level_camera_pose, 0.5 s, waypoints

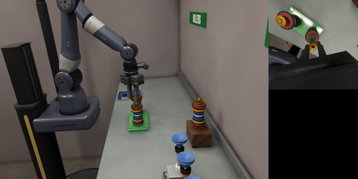R -38 406 951, 0 100 -1, 75 -1 -66, 29. Base. Camera 580, -3 36 93, 100 9 0
R491602488500600499575499434029 B500500500

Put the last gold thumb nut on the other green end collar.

R493602490500600500575500434021
